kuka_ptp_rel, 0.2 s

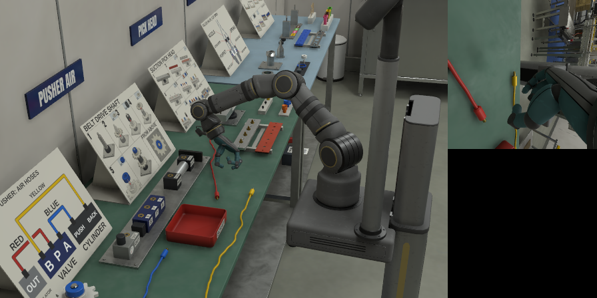R joints 33 48 33 77 -15 99 140, 436 -50 86, -9 56 -82, -87 -45 -21, 15, tips 14 20 91, 14 58 92, 5 37 62. Torso joints 570. Camera -167 1662 1058, 30 -84 -44, -94 -33 -2

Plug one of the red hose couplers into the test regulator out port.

PTP_REL {A1 -5.29, A2 7.27, A3 -1.67, A4 -8.44, A5 0.57, A6 3.76, A7 4.21}
GRIP(15.3)
